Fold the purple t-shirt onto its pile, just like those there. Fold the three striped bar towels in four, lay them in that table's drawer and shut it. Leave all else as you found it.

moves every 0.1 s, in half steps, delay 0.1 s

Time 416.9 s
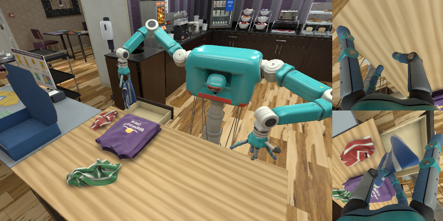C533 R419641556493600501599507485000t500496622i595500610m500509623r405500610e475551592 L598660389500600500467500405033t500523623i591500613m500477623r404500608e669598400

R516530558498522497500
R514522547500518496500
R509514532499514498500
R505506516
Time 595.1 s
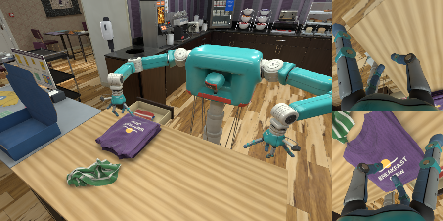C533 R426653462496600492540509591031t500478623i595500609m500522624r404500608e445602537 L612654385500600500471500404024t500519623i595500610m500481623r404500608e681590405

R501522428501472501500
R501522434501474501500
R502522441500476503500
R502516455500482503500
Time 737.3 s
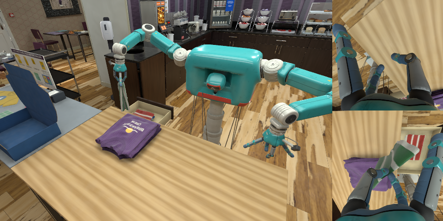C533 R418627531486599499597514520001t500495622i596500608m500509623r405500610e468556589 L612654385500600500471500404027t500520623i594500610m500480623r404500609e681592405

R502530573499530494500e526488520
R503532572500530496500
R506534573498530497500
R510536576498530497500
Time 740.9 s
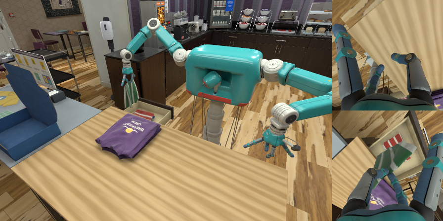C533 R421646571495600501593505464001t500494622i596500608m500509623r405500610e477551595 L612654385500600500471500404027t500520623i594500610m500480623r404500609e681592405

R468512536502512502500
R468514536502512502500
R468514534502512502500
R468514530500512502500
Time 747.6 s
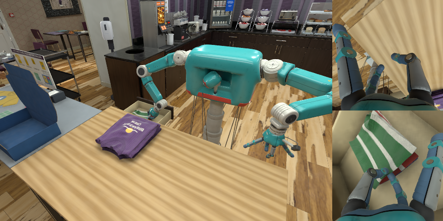C533 R459721555447578532567562460003t500492622i596500608m500509622r405500610e455623570 L612654385500600500471500404027t500520623i594500610m500480623r404500609e681592405

R502496500494500492500t500482500m500516500
R504496502494500492500t500494500m500508501
R504496500494500492500t500501500m500501500
R504494500494500492500
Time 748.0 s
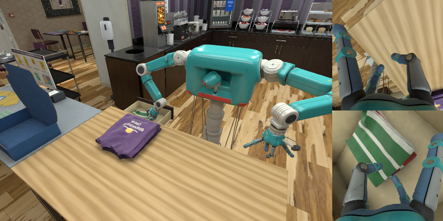C533 R460721555452583529571556458030t500478623i596500608m500522623r405500610e454620572 L612654385500600500471500404027t500520623i594500610m500480623r404500609e681592405

R504494500494500492500m500498500
R504496500494500494500
R502496500496500494500
R502496500496500496500e504498510
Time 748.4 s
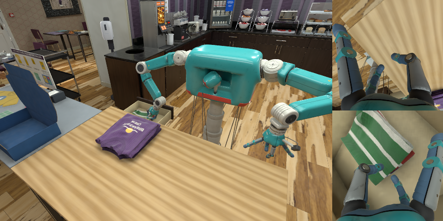C533 R461721555456586526574551456027t500480623i596500608m500520623r405500610e454617573 L612654385500600500471500404027t500520623i594500610m500480623r404500609e681592405

R502498500498500498500
hold
hold
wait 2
R506496496496500492500e504496512
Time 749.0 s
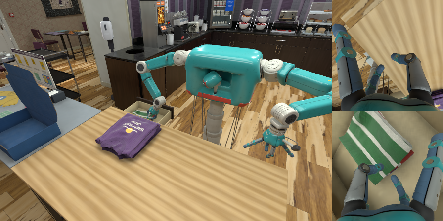C533 R461721555457587525574550455027t500480623i596500608m500520623r405500610e454617575 L612654385500600500471500404027t500520623i594500610m500480623r404500609e681592405

R512496492492500484500
R518494490488500478500e504478526
R522494488484500472500e506474532
R524496488482500470500e504472528
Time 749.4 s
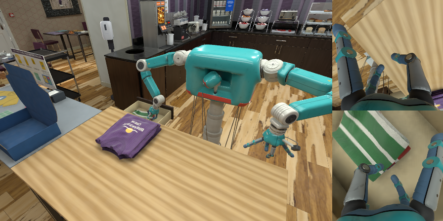C533 R464720553469593519580537452027t500480623i596500608m500520623r405500610e455613580 L612654385500600500471500404027t500520623i594500610m500480623r404500609e681592405

R524494488482500472500e504474522
R516490490486500476500e504474522
R508484496490500482500e502472518
R500468500492500488500e502462520
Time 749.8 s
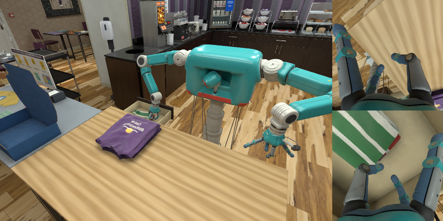C533 R469719550487599508585515449027t500480623i596500608m500520623r405500610e456607584 L612654385500600500471500404027t500520623i594500610m500480623r404500609e681592405

R496450504494498492500e502448520
R494442506496498494500
R492444504498498494500
R490450506498494496500
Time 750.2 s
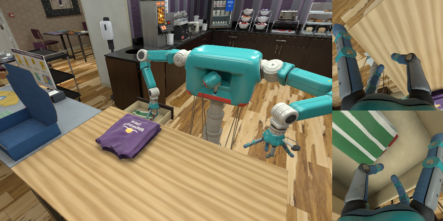C533 R468709551493600504586508449027t500480623i596500608m500520623r405500610e455595587 L612654385500600500471500404027t500520623i594500610m500480623r404500609e681592405

R488452508498490498500
R486454512498490498500
R484456516498490496500
R480458518500490496500
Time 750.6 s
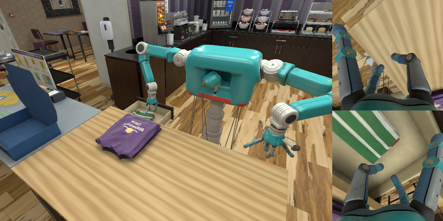C533 R465699552495600502589505455027t500480623i596500608m500520623r405500610e456581586 L612654385500600500471500404027t500520623i594500610m500480623r404500609e681592405

R478458520500490496500
R476458522498490496500
R474460524498490496500
R474464526500490498500
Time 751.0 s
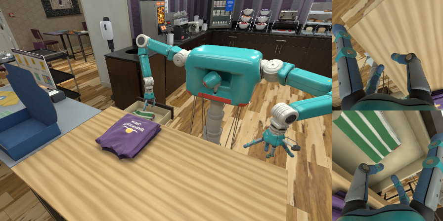C533 R461690557498600501592502461027t500480623i596500608m500520623r405500610e459569584 L612654385500600500471500404027t500520623i594500610m500480623r404500609e681592405

R476468524500490498500
R480476518498494498500
R484482512498496498500
hold
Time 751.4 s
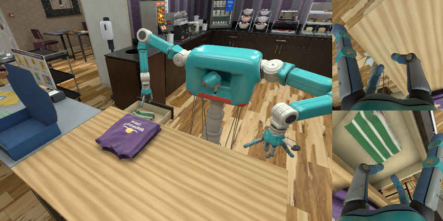C533 R456685561500600500594500467027t500480623i596500608m500520623r405500610e461561582 L612654385500600500471500404027t500520623i594500610m500480623r404500609e681592405

R498496502
hold
hold
R496494512500492500500t500498500m500503500
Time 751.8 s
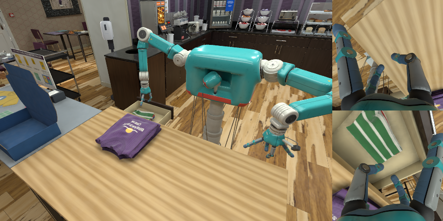C533 R455684562500600500595500467027t500480623i596500608m500520623r405500610e461561582 L612654385500600500471500404027t500520623i594500610m500480623r404500609e681592405

R494492524500482500500
R490488536500474502500
R490488540500468500500
R490488542502466500500
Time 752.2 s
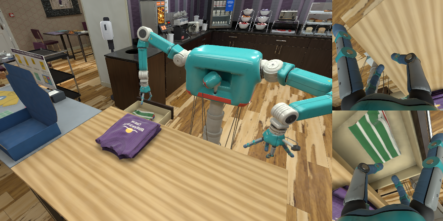C533 R453682567500600500598500482031t500478623i596500608m500522623r405500610e462558581 L612654385500600500471500404027t500520623i594500610m500480623r404500609e681592405

R492490542502466500500
R494492542500466500500
R496494542500466502500
R498494540500466500500
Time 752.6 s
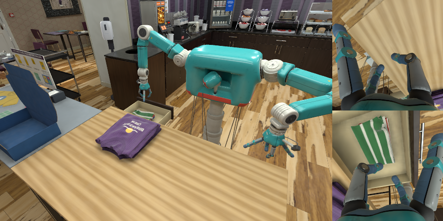C533 R452681576499600500600501507031t500478623i596500608m500523623r405500610e463556580 L612654385500600500471500404027t500520623i594500610m500480623r404500609e681592405

R504494538500466500500
R510496536498466502500
R514498538496470506500
R518500538490474514500e514502526
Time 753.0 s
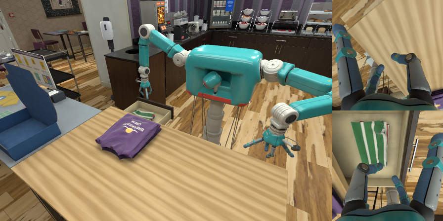C533 R453680584497600499595503530031t500478623i596500608m500523623r405500610e466555585 L612654385500600500471500404027t500520623i594500610m500480623r404500609e681592405

R522500538484478520500e510506524
R524502540482482522500
R528506544484482522500
R528508544484482522500
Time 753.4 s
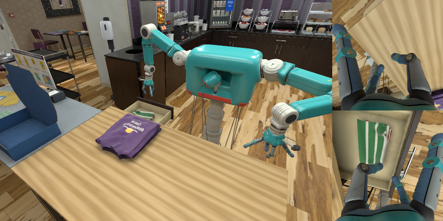C533 R458681592484598487588520544031t500478623i596500608m500523623r405500610e466558588 L612654385500600500471500404027t500520623i594500610m500480623r404500609e681592405

R528508544484482522500
R528510544482482522500
R528512542482482524500
R526514538482482524500
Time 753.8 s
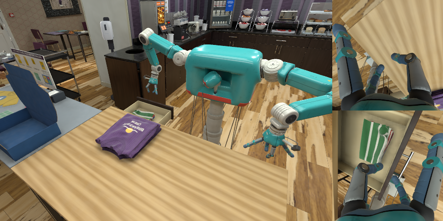C533 R464683601471591472576540551031t500478623i596500608m500523623r405500610e461572590 L612654385500600500471500404027t500520623i594500610m500480623r404500609e681592405

R524516536484482522500
R524516534484482522500e502588526
R524516530482482524500e514586534
R522518526482482524500
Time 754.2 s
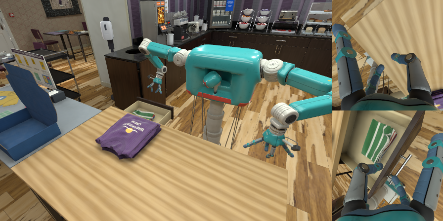C533 R469687608461581457560558555031t500478623i596500608m500523623r405500610e461591596 L612654385500600500471500404027t500520623i594500610m500480623r404500609e681592405

R518520520482482524500
R516524514482484522500
R514526510482486522500
R512536506478490520500
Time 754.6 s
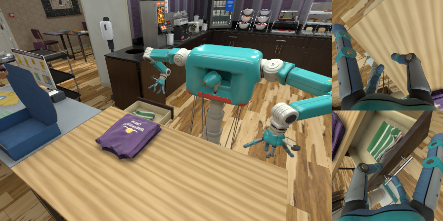C533 R473692612455567441541574553031t500478623i596500608m500523623r405500610e468607602 L612654385500600500471500404027t500520623i594500610m500480623r404500609e681592405

R514548504474492518500
R516560502474494518500e574588529
R516566502476494516500e588586527
R514560502480494514500e590582517
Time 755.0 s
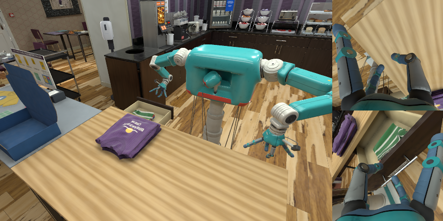C533 R476703612451548427527588539031t500478623i596500608m500523623r405500610e483626608 L612654385500600500471500404027t500520623i594500610m500480623r404500609e681592405

R510554500482496514500e596578507
R506544500486498512500e594568499
R504528500492498506500e576552493
R502520500496498504500e574548487
